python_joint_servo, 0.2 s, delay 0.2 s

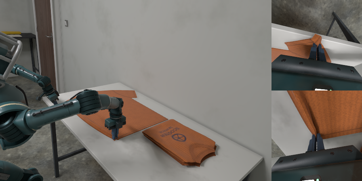R joints -63 146 43 84 -62 65 -55, 529 -248 816, 0 -1 -100, 100 -1 0, 4. L joints 114 69 -122 132 73 -69 65, 402 264 818, 33 -1 -94, 2 100 0, 4. Torso joints 259. Base. Camera -58 -1034 1491, 63 69 -37, 76 -65 8
right.servo_j([-1.093, 2.555, 0.758, 1.469, -1.081, 1.131, -0.957])
right.gripper.move(0.004)
left.servo_j([1.996, 1.197, -2.121, 2.299, 1.275, -1.200, 1.132])
left.gripper.move(0.004)
torso.move(0.259)
base.move(0.000, 0.000, 0.000)

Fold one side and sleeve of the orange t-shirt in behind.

right.servo_j([-1.052, 2.516, 0.765, 1.546, -1.104, 1.146, -0.916])
right.gripper.move(0.006)
left.servo_j([2.035, 1.196, -2.092, 2.312, 1.382, -1.268, 1.108])
left.gripper.move(0.007)
